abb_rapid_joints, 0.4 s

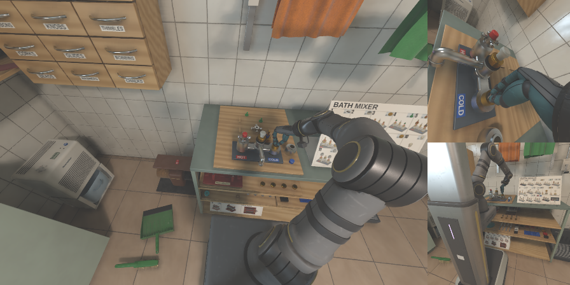R joints 41 21 19 103 37 50 -93, 486 -77 864, 0 0 -100, 68 73 0, 1, tips 13 31 105, 18 44 106, 3 44 105. Torso joints 438. Base. Camera 16 165 1405, 63 6 -77, 9 -100 0
MoveAbsJ [40.9,20.8,19.5,103.5,37.4,49.9,-93.1], vmax, fine, tool0;
g_MoveTo 1.0;
Set_thumb [13.1,30.5,104.7];
Set_index [17.7,44.2,105.6];
Set_middle [3.2,44.0,105.4];
Set_torso [438.3];
Set_base [0.0,0.0,0.0];

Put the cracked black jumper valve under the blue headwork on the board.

MoveAbsJ [39.7,20.1,19.0,100.0,36.4,51.4,-88.4], vmax, fine, tool0;
g_MoveTo 0.0;
Set_thumb [13.2,35.1,103.1];
Set_index [17.1,42.1,104.2];
Set_middle [3.2,42.0,104.4];
Set_base [0.1,0.1,0.0];
